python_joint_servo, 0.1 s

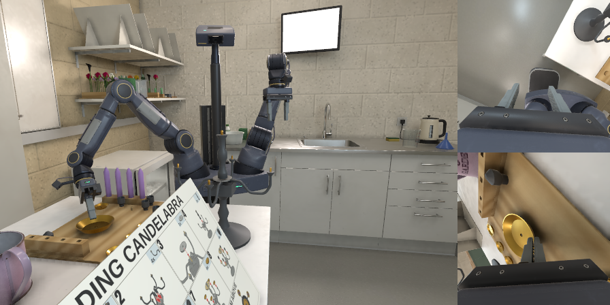R joints 54 29 -10 98 53 46 -37, 389 -523 930, 58 25 -77, -71 -31 -64, 2. L joints -20 -11 8 103 -19 91 26, 304 196 1244, 12 0 -99, 0 -100 0, 60. Torso joints 573. Base. Camera 1343 -249 1330, -96 22 -20, 22 97 -1
right.servo_j([0.945, 0.505, -0.167, 1.715, 0.917, 0.800, -0.651])
right.gripper.move(0.002)
left.servo_j([-0.347, -0.191, 0.133, 1.800, -0.338, 1.586, 0.462])
left.gripper.move(0.060)
torso.move(0.573)
base.move(0.000, 0.000, 0.000)

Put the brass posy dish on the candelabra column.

right.servo_j([0.941, 0.489, -0.170, 1.717, 0.909, 0.811, -0.639])
right.gripper.move(0.000)
